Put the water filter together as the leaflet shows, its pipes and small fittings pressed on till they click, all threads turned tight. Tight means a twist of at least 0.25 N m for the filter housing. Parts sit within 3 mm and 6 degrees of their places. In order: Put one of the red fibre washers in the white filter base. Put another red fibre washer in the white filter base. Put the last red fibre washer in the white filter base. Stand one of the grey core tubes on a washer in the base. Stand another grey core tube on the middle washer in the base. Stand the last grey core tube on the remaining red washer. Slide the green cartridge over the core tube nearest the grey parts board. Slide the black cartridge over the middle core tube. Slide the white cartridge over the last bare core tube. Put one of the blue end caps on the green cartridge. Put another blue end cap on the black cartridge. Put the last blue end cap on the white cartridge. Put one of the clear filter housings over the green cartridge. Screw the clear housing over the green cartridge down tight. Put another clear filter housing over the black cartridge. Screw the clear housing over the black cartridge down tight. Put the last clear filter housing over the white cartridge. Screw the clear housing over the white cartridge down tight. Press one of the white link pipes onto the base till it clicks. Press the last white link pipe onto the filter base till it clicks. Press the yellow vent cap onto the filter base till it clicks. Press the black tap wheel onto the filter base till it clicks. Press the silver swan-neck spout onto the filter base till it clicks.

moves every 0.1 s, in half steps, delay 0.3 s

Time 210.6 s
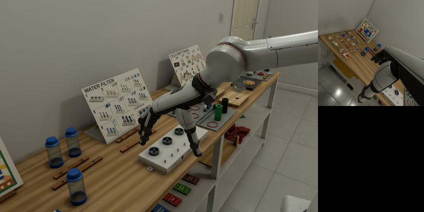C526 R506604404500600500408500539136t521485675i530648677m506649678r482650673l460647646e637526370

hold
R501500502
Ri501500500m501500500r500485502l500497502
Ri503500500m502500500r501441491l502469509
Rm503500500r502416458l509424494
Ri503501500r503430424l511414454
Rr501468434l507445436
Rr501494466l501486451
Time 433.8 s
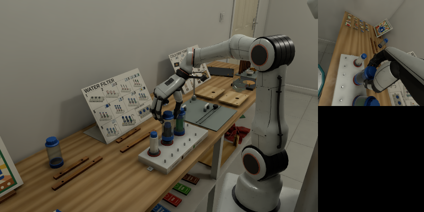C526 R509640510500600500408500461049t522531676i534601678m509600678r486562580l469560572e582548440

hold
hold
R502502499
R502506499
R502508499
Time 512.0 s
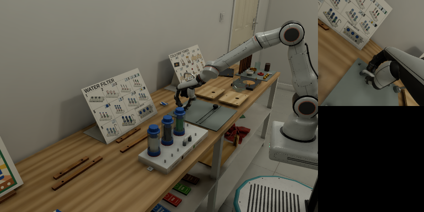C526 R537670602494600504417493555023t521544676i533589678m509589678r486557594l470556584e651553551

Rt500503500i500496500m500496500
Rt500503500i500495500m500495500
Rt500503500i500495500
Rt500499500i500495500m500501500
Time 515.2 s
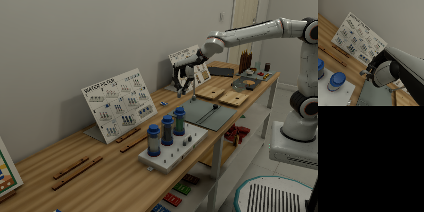C526 R528622553494600505419492558006t521552676i533580678m508579678r486561579l469559572e665548537

R478500373
R478506373
R479520375499500498500t502533486m500483491
R479536382
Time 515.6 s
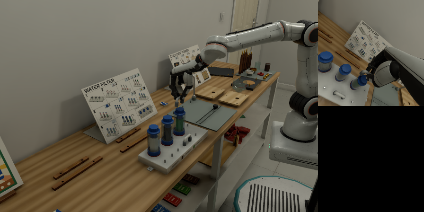C526 R523621521494600505420493559006t521553676i533580678m508579678r486561579l469559572e655551530

R483560399498502501500
R488580419
R492592448
R496588475
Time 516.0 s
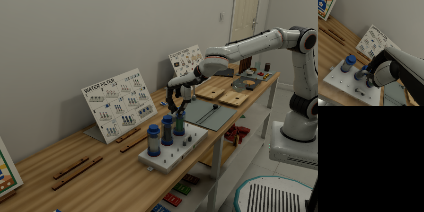C526 R519629496495600505421493560006t521552676i533579678m509579678r486561579l469559572e644556520

R501580492
R502566499
R502550503
R502536503
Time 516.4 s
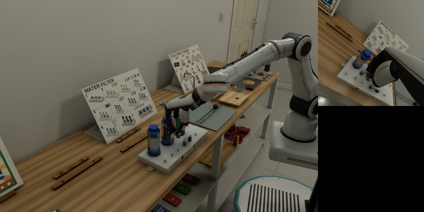C526 R517648487495600505421493560006t521552676i533579678m509579678r486561579l469559572e638561515

R502516503
hold
hold
hold
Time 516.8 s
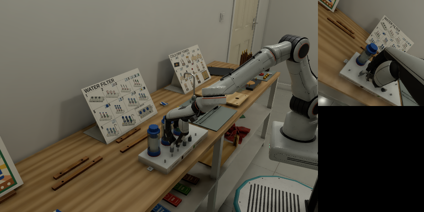C526 R517656488494600504421493560006t521552676i533579678m509579678r486561579l469559572e637562514

R503498500
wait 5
R501504504495500496500
R502510506494500495500
R502508506495500496500
hold
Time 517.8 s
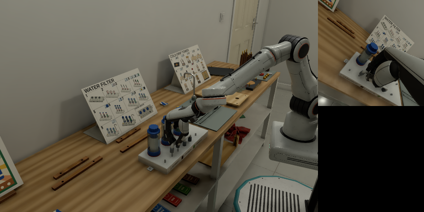C526 R517657488494600504421493560006t521552676i533579678m509579678r486561579l469559572e637562514

hold
hold
hold
hold
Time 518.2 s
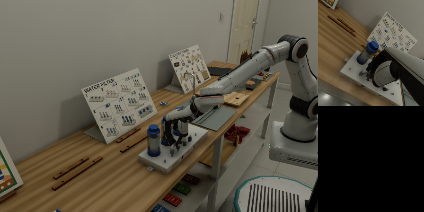C526 R517659488497600501420497560006t521552676i533579678m509579678r486561579l469559572e636562515

R502498503
hold
hold
R504498502
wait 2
R500500500
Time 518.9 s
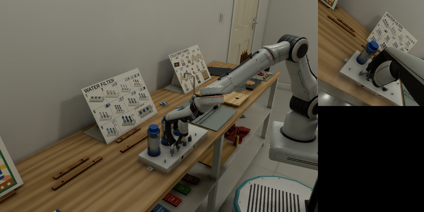C526 R517658488497600501420497560006t521552676i533579678m509579678r486561579l469559572e636562515

R500504500
R503506500m498482490
R504506502
R503506500
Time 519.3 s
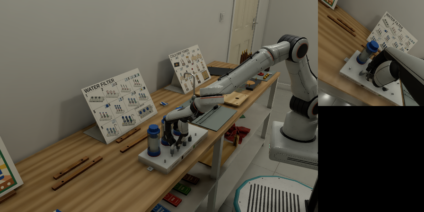C526 R517659488497600501420497560006t521552676i533579678m509579678r486561579l469559572e636562515

R503510500
R501508502
R502506503
R502504503
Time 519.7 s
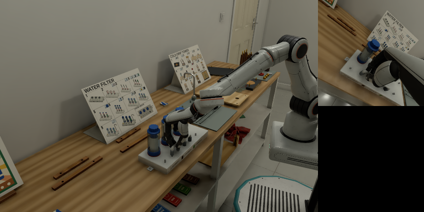C526 R517661488497600501420497560006t521552676i533579678m509579678r486561579l469559572e636562515

hold
hold
R504506502
R504510502
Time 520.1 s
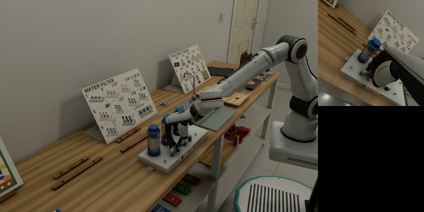C526 R517662488497600501420497560006t521552676i533579678m509579678r486561579l469559572e635563515

R504514502
R502518503
R504524505
R505526504
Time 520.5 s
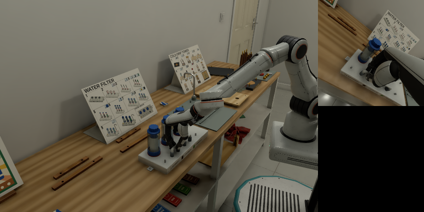C526 R517663488496600501420497560006t521552676i533579678m509579677r486561579l469559572e635563515

R505526504500500497500t505535485m499484492
hold
R505518504
R505512504
